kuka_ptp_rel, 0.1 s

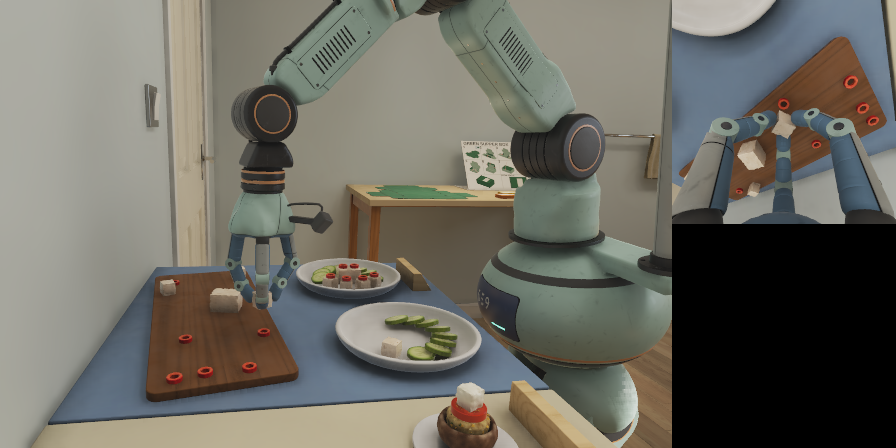R joints -15 35 93 -3 45 -13, 514 140 74, 1 0 -100, 87 49 1, 20, tips 0 -18 146, 16 9 146, -16 8 147. Torso joints 291. Base. Camera 525 780 309, -17 -96 -20, -98 17 3

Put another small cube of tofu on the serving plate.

PTP_REL {A1 -1.35, A2 -2.02, A3 4.24, A4 -0.25, A5 -2.21, A6 3.05}
GRIP(5.4)
